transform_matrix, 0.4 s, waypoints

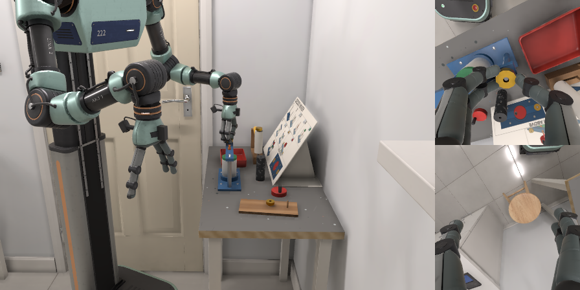R 492 -346 293, 0 0 -100, 0 100 0, 126, tips 0 -75 146, 12 74 147, -12 74 147. L 353 368 151, 0 0 -100, 0 100 0, 20, tips 0 19 144, 12 -18 146, -12 -18 146. Base. Camera 1001 -1008 672, -43 84 -34, 89 45 0
right matrix: -1.000 0.000 -0.002 0.492 0.000 1.000 0.000 -0.346 0.002 0.000 -1.000 0.293; gripper: 0.126; thumb: 0.000 -0.075 0.146; index: 0.012 0.074 0.147; middle: -0.012 0.074 0.147
left matrix: -1.000 -0.004 -0.004 0.353 -0.004 1.000 0.001 0.368 0.004 0.001 -1.000 0.151; gripper: 0.020; thumb: 0.000 0.019 0.144; index: 0.012 -0.018 0.146; middle: -0.012 -0.018 0.146
base: 0.000 0.000 0.000

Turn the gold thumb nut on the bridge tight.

right matrix: -1.000 0.000 -0.002 0.493 0.000 1.000 0.001 -0.346 0.002 0.001 -1.000 0.293
left matrix: -0.934 0.356 -0.005 0.354 0.356 0.934 0.000 0.368 0.005 -0.002 -1.000 0.151; gripper: 0.003; thumb: 0.000 -0.009 0.129; index: 0.012 0.004 0.137; middle: -0.012 0.005 0.136
